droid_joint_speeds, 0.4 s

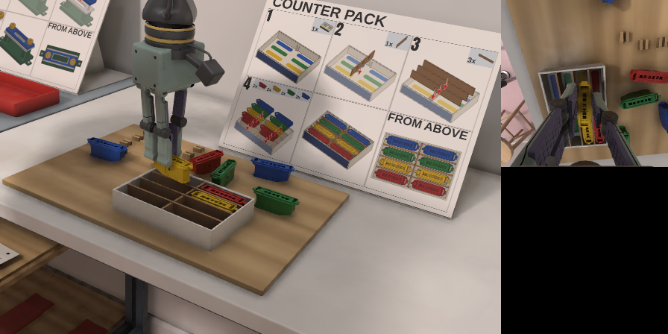R joints -47 110 80 111 -113 -92 -145, 653 -96 912, 0 0 -100, 98 -21 0, 19. Torso joints 583. Camera 44 -477 1236, 83 34 -43, 42 -90 10

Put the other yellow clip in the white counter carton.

[-0.05, 0.00, 0.02, 0.04, 0.00, 0.03, -0.17, 1.00, 0.001]
